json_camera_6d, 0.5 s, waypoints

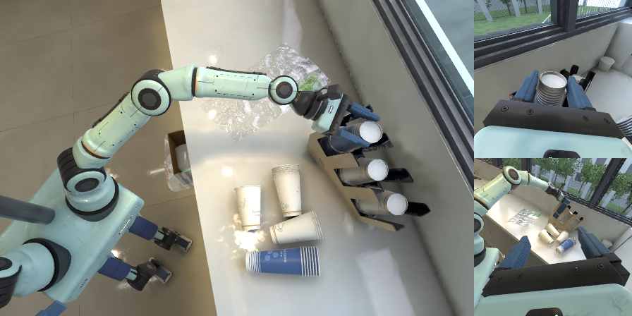R -321 315 575, 72 -62 32, 63 38 -68, 94. L 308 -65 735, 91 41 6, -40 91 -8, 56. Camera 1009, -10 -35 -93
{"right": {"position": [-0.321, 0.315, 0.575], "rotation": [-0.295, -0.690, -0.661, 0.630, 0.380, -0.678], "gripper": 0.094}, "left": {"position": [0.308, -0.065, 0.735], "rotation": [0.085, -0.045, -0.995, -0.403, 0.912, -0.075], "gripper": 0.056}}

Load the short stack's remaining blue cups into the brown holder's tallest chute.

{"right": {"position": [-0.321, 0.315, 0.575], "rotation": [-0.295, -0.691, -0.661, 0.629, 0.380, -0.678], "gripper": 0.094}, "left": {"position": [0.303, -0.059, 0.804], "rotation": [0.083, -0.047, -0.995, -0.402, 0.912, -0.076], "gripper": 0.055}}
